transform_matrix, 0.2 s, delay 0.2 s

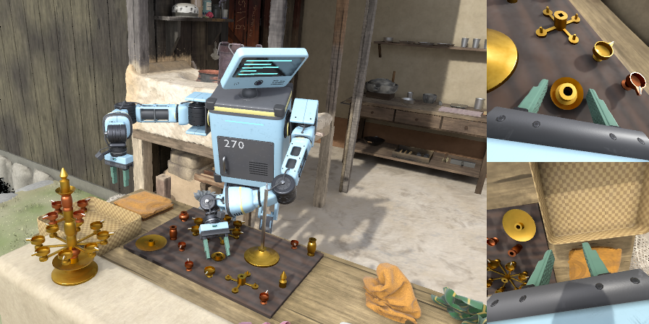R 429 -440 237, 0 0 -100, -20 -98 0, 50. L 505 14 33, 61 39 -68, 54 -84 -1, 68. Base. Camera 1765 412 900, -91 -23 -34, -26 96 5
right matrix: 0.979 -0.202 0.001 0.429 -0.202 -0.979 0.004 -0.440 0.000 -0.004 -1.000 0.237; gripper: 0.050
left matrix: 0.579 0.536 0.615 0.505 0.362 -0.844 0.395 0.014 0.730 -0.006 -0.683 0.033; gripper: 0.068
base: 0.000 0.000 0.000

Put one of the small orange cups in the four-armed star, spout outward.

left matrix: 0.579 0.538 0.613 0.477 0.364 -0.843 0.396 -0.006 0.730 -0.006 -0.684 0.074
